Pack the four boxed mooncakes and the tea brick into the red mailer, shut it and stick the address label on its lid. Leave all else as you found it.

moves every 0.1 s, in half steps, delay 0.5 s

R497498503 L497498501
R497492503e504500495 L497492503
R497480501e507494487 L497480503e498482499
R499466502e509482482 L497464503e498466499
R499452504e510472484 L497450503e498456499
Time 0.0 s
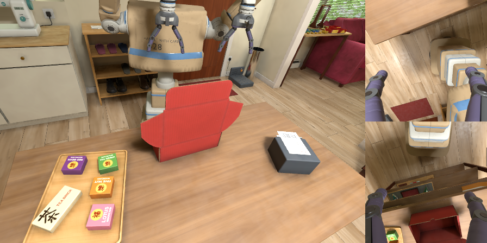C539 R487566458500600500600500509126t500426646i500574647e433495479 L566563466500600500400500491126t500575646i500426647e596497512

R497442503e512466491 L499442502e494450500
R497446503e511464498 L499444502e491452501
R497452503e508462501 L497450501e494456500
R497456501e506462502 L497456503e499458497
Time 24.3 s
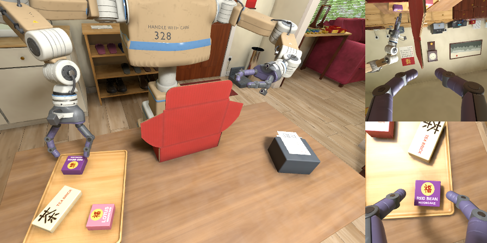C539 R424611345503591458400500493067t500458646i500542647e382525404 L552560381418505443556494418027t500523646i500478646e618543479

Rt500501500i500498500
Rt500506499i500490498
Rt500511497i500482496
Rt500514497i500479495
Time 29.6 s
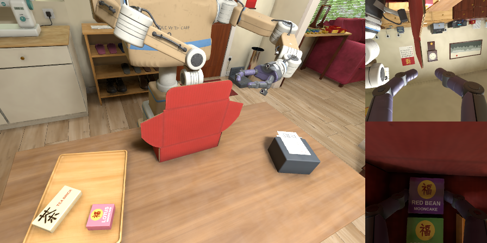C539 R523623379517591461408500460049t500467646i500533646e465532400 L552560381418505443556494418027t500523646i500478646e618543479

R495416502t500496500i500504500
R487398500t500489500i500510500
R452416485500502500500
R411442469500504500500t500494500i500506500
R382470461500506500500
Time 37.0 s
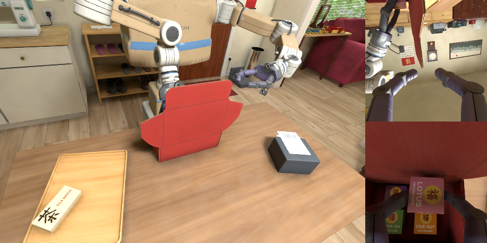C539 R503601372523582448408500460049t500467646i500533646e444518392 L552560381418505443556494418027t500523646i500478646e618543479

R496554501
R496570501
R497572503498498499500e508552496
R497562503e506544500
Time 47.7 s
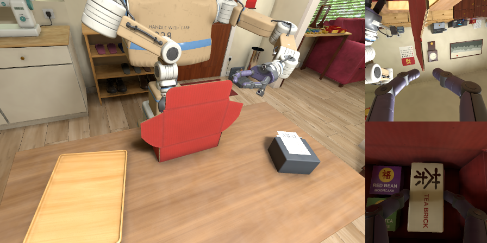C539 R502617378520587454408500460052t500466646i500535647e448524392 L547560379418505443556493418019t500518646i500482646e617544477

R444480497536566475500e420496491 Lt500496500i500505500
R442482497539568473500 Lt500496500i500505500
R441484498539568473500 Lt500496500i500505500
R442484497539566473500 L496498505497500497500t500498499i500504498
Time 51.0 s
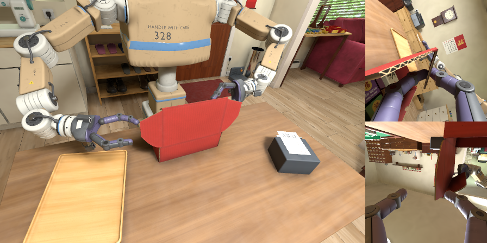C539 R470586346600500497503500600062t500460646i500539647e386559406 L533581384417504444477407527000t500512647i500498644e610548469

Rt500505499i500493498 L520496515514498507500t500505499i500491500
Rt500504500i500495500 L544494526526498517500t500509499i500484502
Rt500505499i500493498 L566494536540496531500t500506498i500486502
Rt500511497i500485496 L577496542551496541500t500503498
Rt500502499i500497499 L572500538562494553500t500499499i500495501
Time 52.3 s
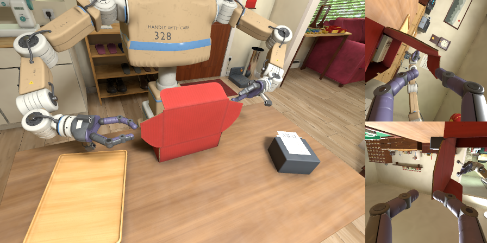C539 R470586346600500497503500600024t500479646i500520646e386559406 L557582395423498436538418457026t500522646i500480647e621552488

L505502487531494528500
L501500496514498514500
L502498501504498506500
hold
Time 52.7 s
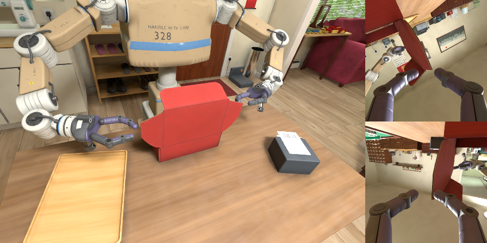C539 R470586346600500497503500600025t500479646i500521647e386559406 L563584390430498428570474433025t500522646i500480647e620557491

hold
hold
hold
hold
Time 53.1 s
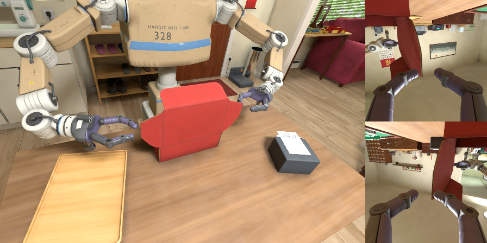C539 R470586346600500497503500600025t500479646i500521647e386559406 L564586387433500426574500433025t500522646i500480647e619559491

R499496504
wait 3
R518498510t500504500i500495500 L479498493t500495500i500505500
R536498519 L461498484500502500500
R541498521t500505500i500494500 L455496482t500495500i500505500
R538496520500502500500t500504500i500494500 L461496484t500495500i500505500
R523496514t500504500i500494500 L475498493t500495500i500505500
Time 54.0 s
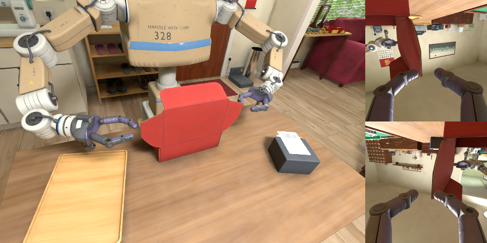C539 R470585346600500497503500600025t500479646i500521647e386559406 L564585387434500425575500434025t500522646i500480647e619559491

Rt500504500i500494500 L491498501t500495500i500505500
R501496504t500504500i500494500 Lt500495500i500505500
Rt500504500i500494499 Lt500495500i500505500
R501496503t500505500i500499499 Lt500501500i500505500
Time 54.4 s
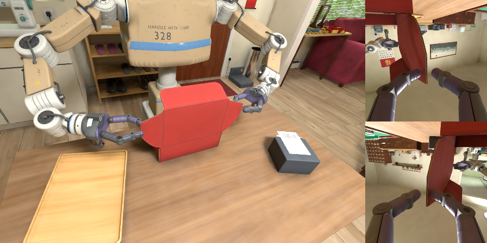C539 R477586349600500497503500600015t500484646i500515647e386559406 L557585383433500426574501433015t500516646i500484647e617560487

Rt500501500i500497499 Lt500499499i500502499
Rt500506497i500488495 Lt500493497i500510496
R501496504t500511494i500479490 L499498504500498500500t500485494i500517491
R500498513500510500500t500515492i500475486 L494498511500490500500t500483492i500522488e503498503
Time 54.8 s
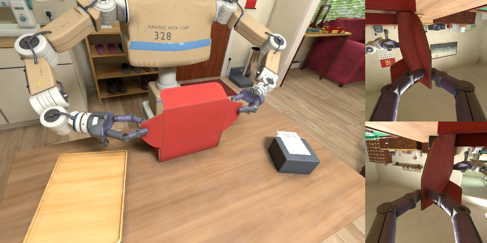C539 R479586350600500496504500600005t500488646i500510647e386559406 L555585382433500426574500433005t500511646i500489647e616561485

R498498523500520500500i500477487 L488498517500480500500i500522488
R498498531500524500500e462494529 L481498523500476500500
R501498532500524500500 L477498524498476499500
R506498532498520499500t500515493i500478489 L474498520498480499500t500484492
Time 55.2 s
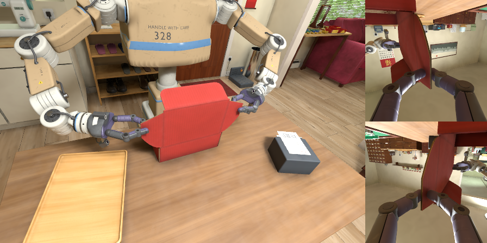C539 R479586350600500496504500600001t500490646i500508647e386559406 L554585382433500426574500433000t500509646i500492647e616561485

R509498535498516499500 L471498517500484500500
R513498534500516500500 L469496515500484500500
R516498533500516500500 L468498514499484502500
R518498532500518500500 L467498510499482502500
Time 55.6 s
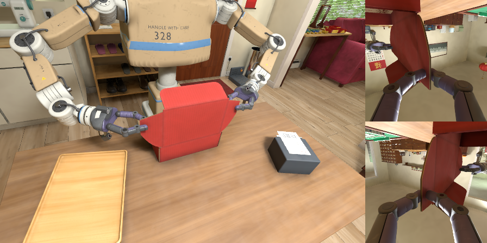C539 R478586354598500482518500598000t500491645i500506646e380559411 L552586385444500417583500444000t500508645i500494646e617561488

R522498529500520500500 L468498508500480500500
R521498524500520500500 L473498505500478500500t500487494i500523487
R520498522500520500500 L475498504500478500500
R514498515500514500500 L484500503500486500500
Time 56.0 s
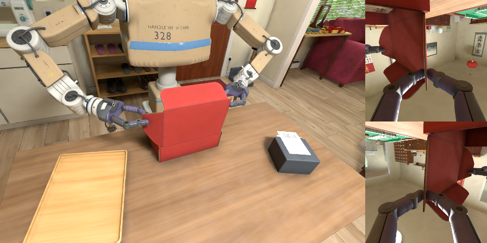C539 R479586360595500469531500595000t500491645i500505646e375558415 L547585389456500410590500456000t500507645i500493646e615566490

hold
R505498504
Rt500513494i500477487
Rt500510495i500482490 Lt500491496i500519490
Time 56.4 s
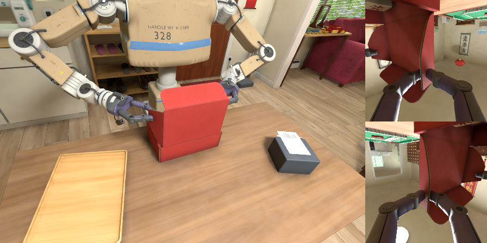C539 R482585364590500457543500590000t500492645i500506647e374560418 L543585390468500405595500468000t500506644i500493647e609574488

Rt500503498i500494497 L497496501t500497499i500507497
R506496502t500499500i500501500 Lt500501500i500499500
R506494502t500497500i500503500 L499494502t500503500i500497500
R500494500497498501500t500495501i500505500 L503494503498502499500t500505500i500495499
R484492492489488507500t500482501i500519499 L523492508498510489500t500518501i500483499
R465490479480476514500t500471500i500526499 L544488513498524476500t500528500i500475499
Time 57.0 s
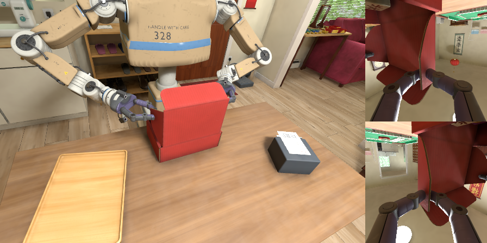C539 R483586365587500451549500587000t500492645i500506647e374562418 L541586390474500403597500474000t500506644i500492647e606578487

R444486466470462525500t500469499i500522500 L569486522497536461500t500531499i500480500
R430484457463452534500t500486500 L585486523496546450500t500514500
R451484459460448535500t500502500i500505500 L567486509498552446500t500500501e552388522
R483486464460450535500t500508501 L540488489498554444500t500494501e524404481
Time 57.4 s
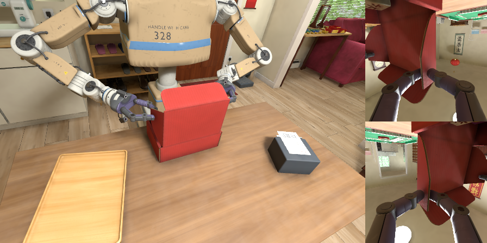C539 R483585365587500451549500587004t500488645i500509647e374561418 L541585390473500404596500473004t500510645i500489647e606577487

R507486467460448537500 L522488474498554444500
R518486472460448537500 L513488469498552444500t500498500
R525484477460448535500 L506486466498550444500
R532486482458448536500 L496486463498550446500
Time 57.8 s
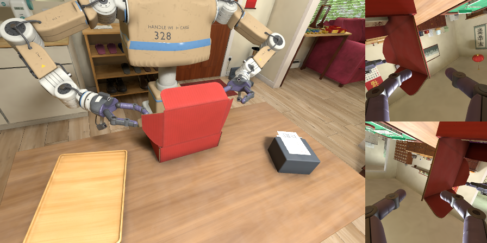C539 R472583358596508474523526594060t500457645i500533647e371551417 L553583393453507412584474452057t500541645i500467646e621559495

R551488486458450536500 L478490454497550448500
R565494495463456534500 L462494453498544453500
R557498512475472523500 L456494470499528468500
R539498528487488512500 L454496492499512485500
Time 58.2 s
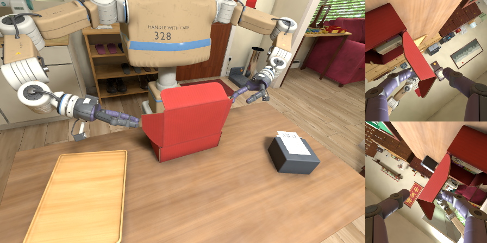C539 R471582352596527502484551585054t500464646i500535647e383544403 L558582390432527432550449430053t500536646i500466646e623541488

R526498541496496505500 L457498508
R521498543 L457498514499498497500
R520500541494500498500 L462498516492498497500
R515502541487500493500 L464500517485500495500
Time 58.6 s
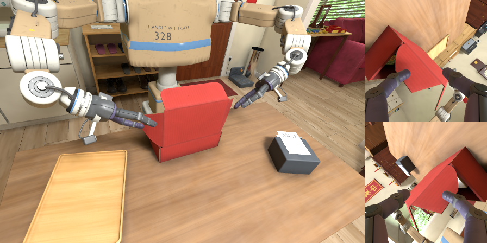C539 R481581348579556525440563550053t500465646i500535647e409527390 L554581380427556460494438422052t500535646i500466646e610526466

R504506544475500487500i500499500e432518519 L469504529474500491500
R490510547464500483500 L473510539463500485500
R483514549458500481500 L477514547457500483500
R483516547458500481500 L480518546457500485500e526520528
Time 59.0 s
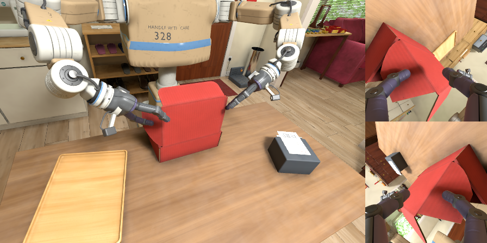C539 R488581355574561526434562543053t500465646i500535647e409525391 L545581380430561464485438423053t500535646i500465646e605523462

R487522544457500478500i500500501 L482524545457500485500e523530525
R485526542459500479500 L484526541457500483500
R486530540458500481500 L484530539457500483500
R487532536458500481500 L485530537457500485500i500501501
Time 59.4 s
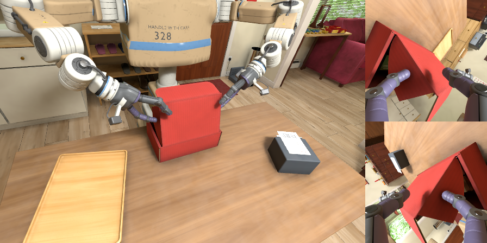C539 R488583363579559515439573530053t500465646i500534646e394528396 L539583385435559453480426435053t500535646i500465646e610524467

R488536534458500481500i500499500 L486538535455500484500i500501501
R489538530458500481500 L488540530457500483500t500499500
R491536525464498483500 L491536525463500485500
R493530519469498485500t500501500 L493530519468500489500i500501500
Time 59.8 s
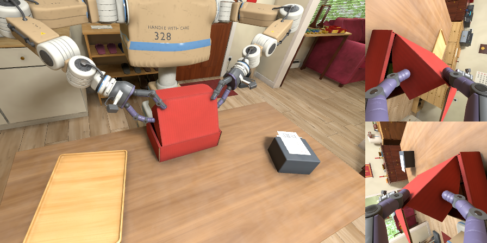C539 R485588371587550498450587504053t500465646i500535647e379535405 L535588393442550436468413461053t500536646i500465646e615529473

R498518512482500491500 L496518511479500493500
hold
Ri500498500 L501500503
Li500503499
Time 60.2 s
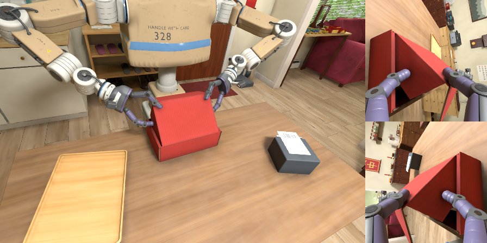C539 R482595377592535484462589476054t500464646i500535647e373542412 L533595399447535422457410489054t500536646i500465647e616546477

R501498503502500501500t500495499i500505500 L501500503502498501500t500506500i500496499
R497496503504504512500t500494499i500506500 L502498505515496495500t500507500i500495500
R492496504512508527500t500494500i500507500 L503496510529494491500t500506500i500494500e503438473
R489496507530508540500i500504500 L504494514548492496500t500503500e499396460
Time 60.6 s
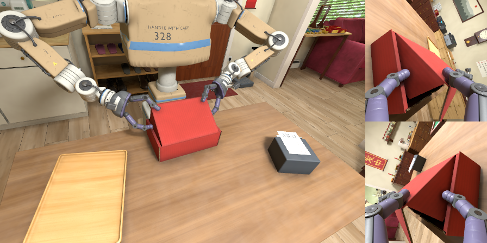C539 R481599379594526480468587463054t500464646i500535647e373546413 L532599402449527418451413502054t500535646i500464647e614557479

R487494508548508544500t500500501i500501500 L505494517564490505500t500501500i500499500e487368451
R489494507565508538500t500501500 L508496513572492519500t500499500
R494494506577506529500 L507496511575494535500
R501492509583504523500e557470446 L501494509575494545500
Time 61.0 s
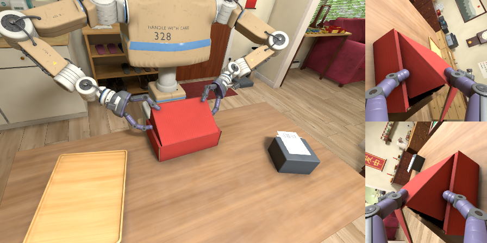C539 R481599379593530479464587465060t500461646i500538647e372546413 L532599402451531418450413498060t500540646i500462647e615555478

R505490510586504520500t500502500 L496490505574496549500
R506488508586502520500 L494488504574496549500
R506486506585502517500 L494486504572496549500t500498500
R507484505583506518500 L495484502570496548500t500499500e480532472
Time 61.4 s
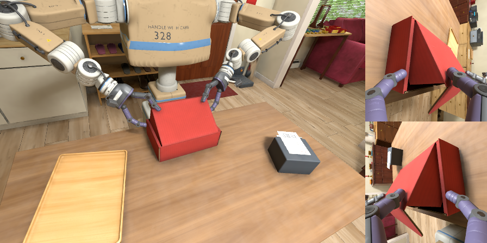C539 R478599381580559489440580495067t500457646i500541647e374537410 L532599405452559434455420461066t500543646i500459647e614533471

R509482505583508523500t500501500 L494482500573494547500e472536471
R511482506581510524500 L494482500571490544500
R511482506574514520500 L491484501564484541500
R514490515548528508500 L484490503539470528500
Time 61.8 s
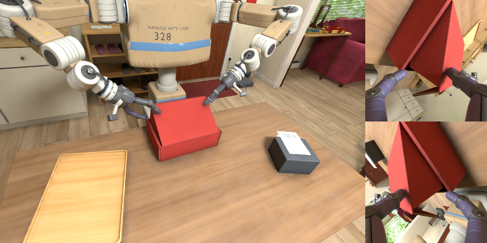C539 R478598383570566528430558542066t500458646i500541647e387533400 L532598406432566467483442420066t500542646i500459647e612529469

R515500522515542499500e404560538 L477498505511458512500
R509502522498548495500 L474500508495452502500
R507500515487542493500 L481500506486460497500
R506502508482530491500 L490504503483472494500
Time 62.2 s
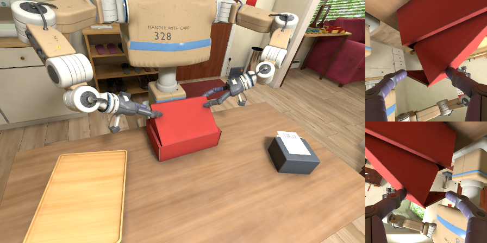C539 R479595384564549559428511568065t500459646i500541647e405534391 L530594406413549494500488401065t500541646i500460647e608537465

R505500504t500501500 L497502501489486496500
R502498501494506498500
R502498501498502499500
hold
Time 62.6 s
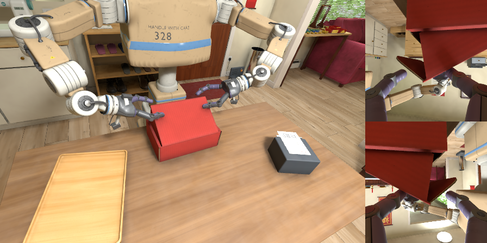C539 R483594387578538550448495585065t500459646i500541647e393545397 L526594406411539476528505404065t500541646i500460647e613546472

R501498504496500499500t500505500i500493500 L499498502498500499500t500493500i500505500
R501500503489500496500i500490500 L500500500491502497500t500490500
R500502500481502493500t500501500i500499500 L503504499482502491500t500501500i500505500
R501506498475502491500t500506499i500491498 L503508499475500487500i500505500
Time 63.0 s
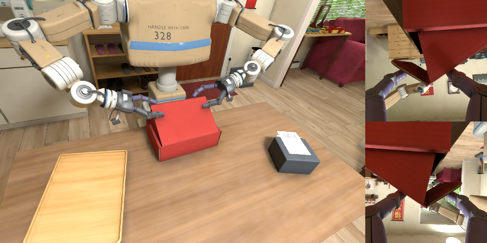C539 R484594387585538536460503591065t500459646i500541647e385548403 L525594405416539462540497409065t500541646i500460647e615549477

R503508497472500488500t500513497i500483496 L503508499473500486500t500498500i500501500
R503508497470500488500t500516497i500477495 L503508497470500488500t500489498i500510498
R501508496470500488500 L503508497470500488500t500482497i500518496
R501506496470500488500t500517496i500479494 L503506497470500489500t500481495i500524493
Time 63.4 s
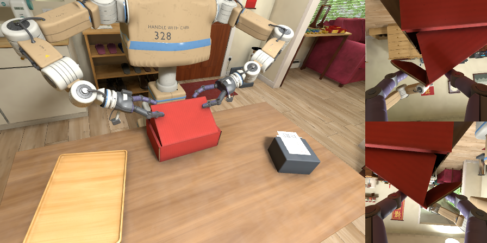C539 R484595387586539534460507591060t500462646i500538647e384548403 L525594405416538461540493408058t500537646i500462647e615549477

R501504496475500487500t500513498i500485497 L503504497474500491500t500488497i500515496
R501502496482500491500t500509499i500493499 L503502499481500493500t500489498i500510498
R498502499489500494500t500504500i500500501 L502502501489500496500t500493500i500503501
Rt500501500i500502501 Lt500496500i500500501
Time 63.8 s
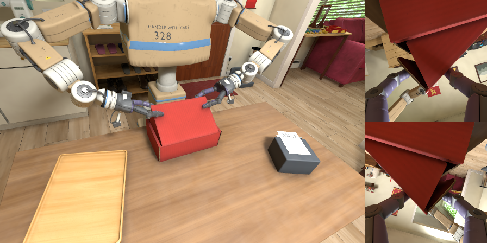C539 R485596386589537527462528588044t500468645i500529645e381549406 L525597404420538454538472412051t500535646i500467646e616551478

Rt500499500i500503501 Lt500499500i500497501
Rt500502500i500500501 Li500498501
Rt500501500 Lt500501500i500498501
Ri500499500 Li500499501
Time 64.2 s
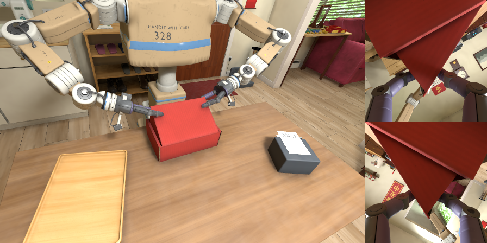C539 R485598384592534520465546581026t500476645i500519644e380550407 L526598402422534447535454419026t500524644i500481643e616554479

R501500503498500499500 L499500502498500499500
R501508504491500497500t500501500i500499500 L498506506492500497500t500499500i500501500
R499514508487502495500t500498500i500501500 L499512508487500495500t500501500i500500499
R499516508485502495500t500497500i500502500 L499516508484500492500i500499499
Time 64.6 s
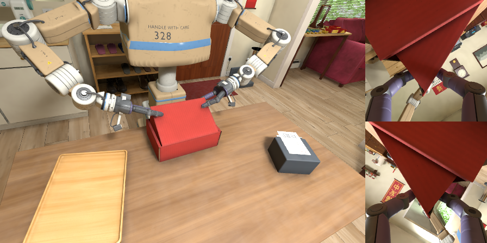C539 R485598384592533520465548580031t500476645i500524646e380551408 L526598402422533447534452420030t500524645i500477645e616554480

R495512513 L495514513491500497500
R488506528511500504500 L488506528511498506500e501500503
R486500535530500512500 L485500537530498512500
R490500528536500517500 L488500530539500516500
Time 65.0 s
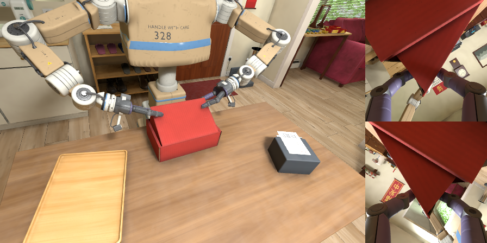C539 R485599385593533519466551579032t500476645i500525646e380551408 L526599403423533446534450421032t500525645i500475646e616555480

R496504518540500520500t500503499 L492504516543500517500i500501500
R499504510544498520500 L497506509543500517500
R497506508543498517500 L498506506541502516500t500497499
R498506506539500516500 L498506506538502518500
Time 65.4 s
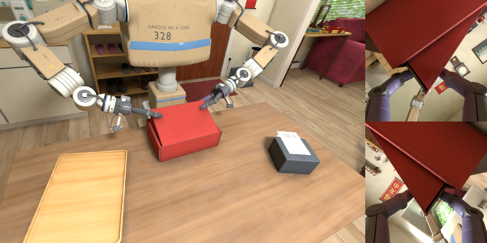C539 R483602387593532517467553578039t500472646i500528647e378552410 L525602405423532444534447422038t500528646i500473646e616557481

R500506506533500514500t500502500 L498508506532500518500
R501508504528498510500 L501508504527500514500
R501508504523500508500t500502500 L501508504521500512500
R501508503517500506500 L501508503516500510500
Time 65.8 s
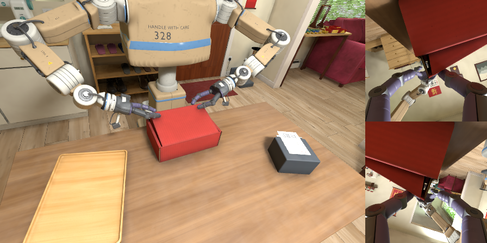C539 R482603392588538528462523589038t500472645i500527646e379551408 L523603410419538455539477411036t500527645i500474645e615555480

R501508503511500504500 L499508502511500506500
R501506503 L499506502
R501504504502500501500
Lt500501500
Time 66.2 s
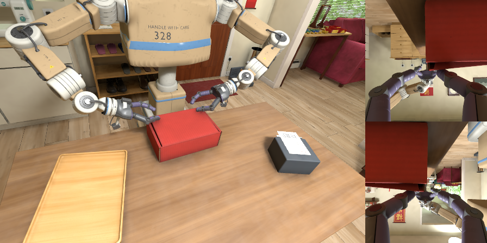C539 R481605392584538538460496592037t500474645i500527646e384552405 L522605410414538465540504408034t500525645i500474645e614556478

Lt500501501
Rt500499500
hold
R499490502 L503490503t500497501i500503501
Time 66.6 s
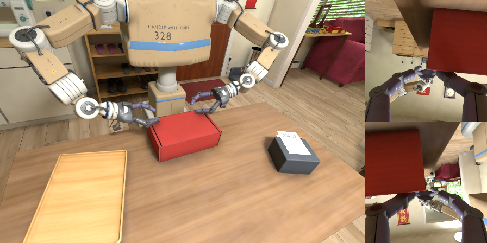C539 R481607392583536541461486591036t500475645i500527646e387554403 L522607410413536468540514409033t500525645i500474645e613557477

R496472499499500502500 L509470505
R496458492495500507500t500499500 L528452506494498494500t500497500i500503501
R506458483486498521500t500498501 L564448504484494480500i500502500
R515462476480498533500i500501500 L597456502474490465500t500494498i500508498e543432547
R521474471475500540500 L613476499468490457500t500499500i500502500
R521482469475500542500e552442461 L621492498464488451500t500495499i500508498
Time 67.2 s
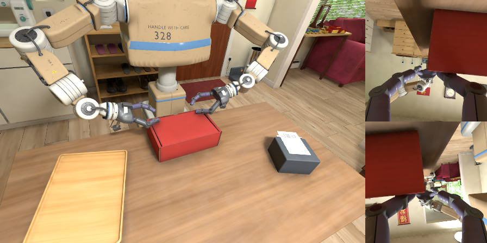C539 R481607393583536542461486591036t500474645i500527646e386554403 L522607411413537468539514409034t500525645i500474645e613557477

R521486469475500542500e566446457 L622506496462486451500t500502501i500498501
R521486469474498544500e578446464 L622512496462486451500
R521486469474498544500 L622514496463486449500t500503501
R518486472475500540500 L618514497465486449500
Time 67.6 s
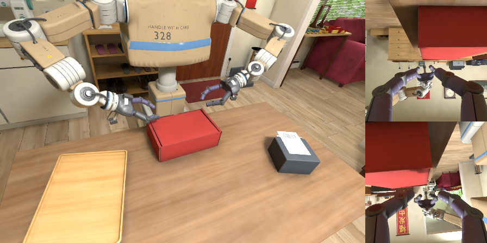C539 R482600389577551538462488592038t500472646i500527646e387547401 L535598411420544460544498410025t500521645i500479646e620547485

R516486478481500531500 L618514495463486449500
R512492485486500523500 L616514494462486451500e502510543
L619516493461484448500
L610520483462484451500
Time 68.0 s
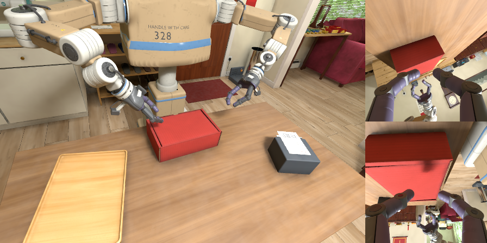C539 R486598381557578526465494593039t500472646i500528646e400535393 L562599409444555439545458421022t500520646i500481646e626540499

L592528462464486451500
L561528447470488460500
L529524449480492474500
L505514461488496487500
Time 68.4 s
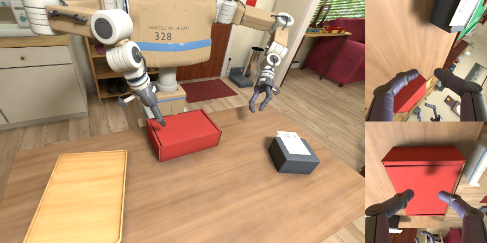C539 R489596376538591515465499594039t500472646i500528646e415526389 L586602407468553422532428438024t500521646i500480646e628541512

L495504479
L493498495498498499500
L496496501
hold
